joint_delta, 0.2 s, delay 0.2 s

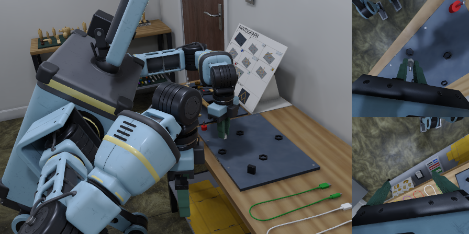R joints 147 81 -82 125 -67 114 -130, 349 -384 231, 0 -1 -100, 0 100 -1, 110. L joints 119 26 -83 106 90 -98 39, 469 80 85, 0 1 -100, 65 76 1, 16. Torso joints 340. Base. Camera 386 -995 744, -6 88 -48, 100 3 -8

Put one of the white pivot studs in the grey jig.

L470509486514471522503484 B500500500
